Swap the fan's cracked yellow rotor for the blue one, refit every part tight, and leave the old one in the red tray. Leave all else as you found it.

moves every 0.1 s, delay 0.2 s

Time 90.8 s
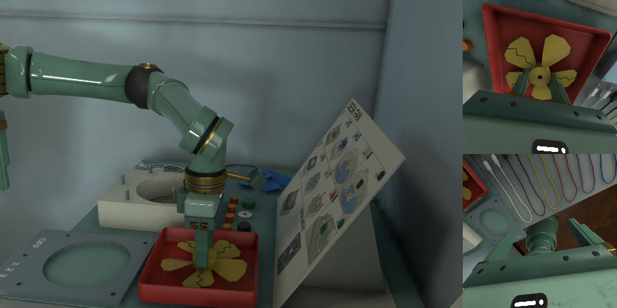C518 R427549351500600500465500406110e384496291 L491599404500600500488500401041e455535468

hold
L500500500500500500513
hold
hold
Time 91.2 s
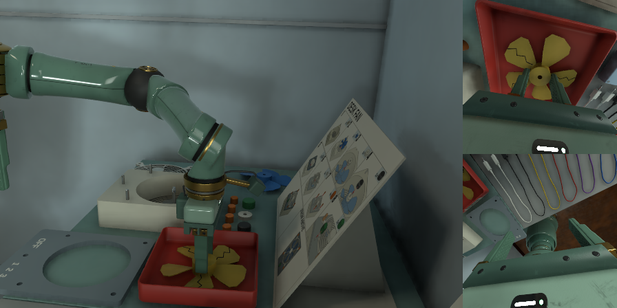C518 R427549351500600500465500406110e384496291 L491600404500600500488500401052e455535468

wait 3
L499499500
R499498500e500500500 L499498500e501500501
Re500502500 Le503502502
Re501504500 Le504504503
Re502506499 Le505506503
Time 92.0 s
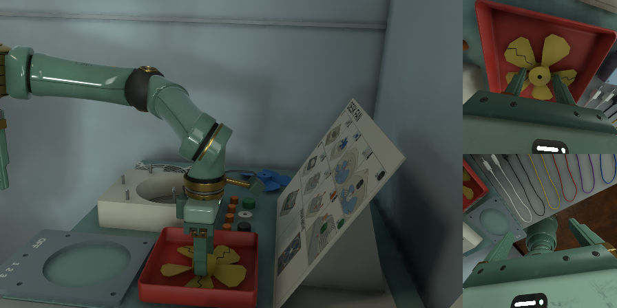C518 R427549351500600500465500406110e384496291 L490599404500600500488500401054e456536468

R499498501e502507499 L500498500e505507504
Re502508499 Le506508504
Re503509500 Le507508504
Re503510500 Le508509504
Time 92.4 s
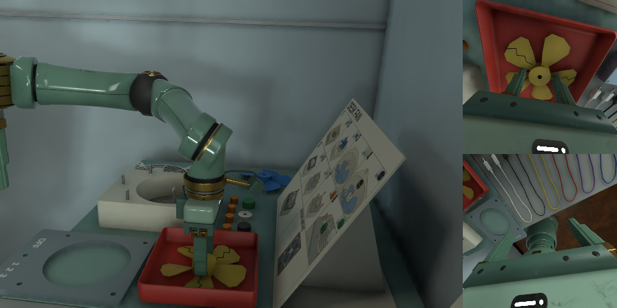C518 R427549351500600500465500406110e385499291 L491599404500600500488500401054e458539470

Re503511500 Le508510504
Re503511500 L499498500e508510504
Re503511500 Le508510503
Re504511500 Le507510502
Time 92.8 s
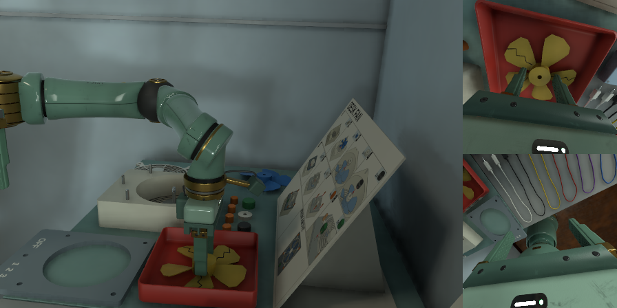C518 R427549351500600500465500406110e386504291 L491599404500600500488500401054e461543471

Re503510500 Le507509502
R499500501e503509501 L499500500e506508501
Re503509500 Le506508501
Re502508500 Le505506500
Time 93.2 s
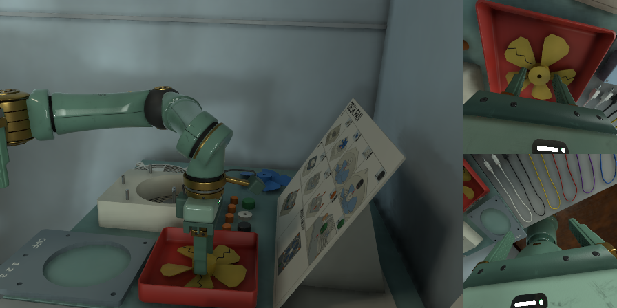C518 R427549351500600500465500406110e388508291 L490599404500600500488500401054e464547473

R500500500 L500500500
Re501504500 Le503504500
L499500500
R499501500
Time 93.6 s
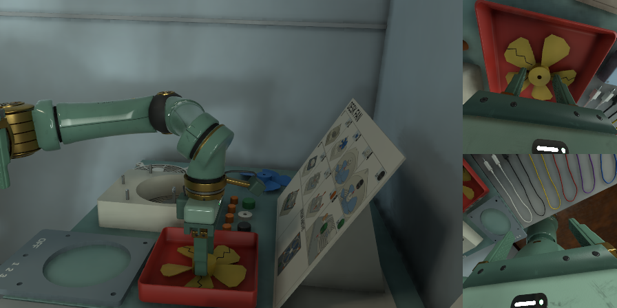C518 R427548351500600500465500406110e388510291 L491599404500600500488500401054e466549473

hold
hold
hold
hold
